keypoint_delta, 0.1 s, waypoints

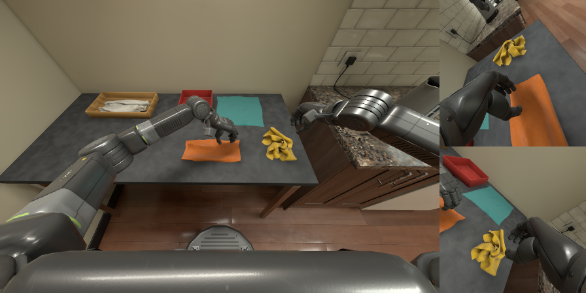R 287 391 387, -2 99 14, -13 -14 98, 22, tips 15 29 124, 21 65 125, 4 65 125, -13 65 122, -28 67 109. L 27 522 427, 0 100 0, -98 0 -22, 38, tips 15 -21 125, 21 -73 125, 4 -74 125, -13 -73 121, -28 -75 109. Base. Head 0 53. Camera 593, 0 80 60, 100 0 0

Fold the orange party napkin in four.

R501500500500501496499500505t500500500i500501501m499499500r500500500l500500500 L512510498495499504506499496t500500500i500499500m501500501r500500501l500500500 B501500500
